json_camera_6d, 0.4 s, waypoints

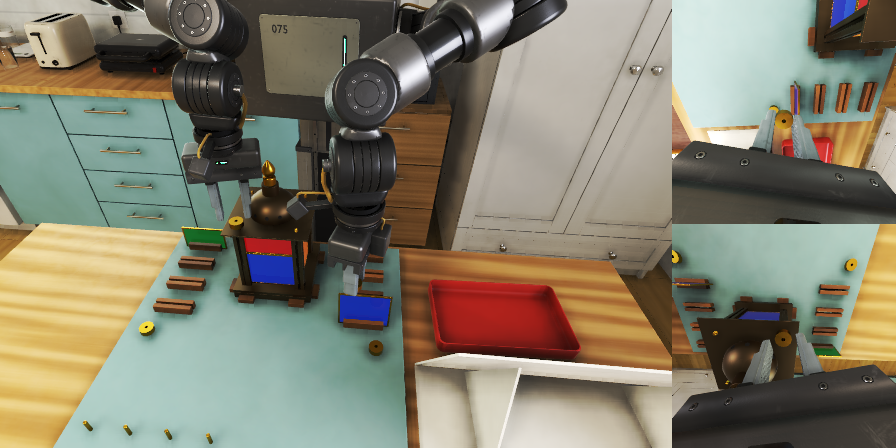R -173 -22 664, -1 78 63, -98 10 -14, 34. L 29 87 614, -1 77 63, 36 -59 73, 24. Base. Camera 610, 1 -78 -63
{"right": {"position": [-0.173, -0.022, 0.664], "rotation": [0.175, 0.622, -0.763, -0.985, 0.104, -0.141], "gripper": 0.034}, "left": {"position": [0.029, 0.087, 0.614], "rotation": [-0.934, -0.234, 0.271, 0.358, -0.587, 0.726], "gripper": 0.024}, "base": [0.000, 0.000, 0.000]}

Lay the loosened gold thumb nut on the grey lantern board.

{"right": {"position": [-0.173, -0.022, 0.664], "rotation": [0.175, 0.623, -0.763, -0.985, 0.104, -0.141], "gripper": 0.034}, "left": {"position": [0.018, 0.150, 0.633], "rotation": [-0.805, -0.381, 0.455, 0.593, -0.500, 0.631], "gripper": 0.015}, "base": [0.000, 0.000, 0.000]}
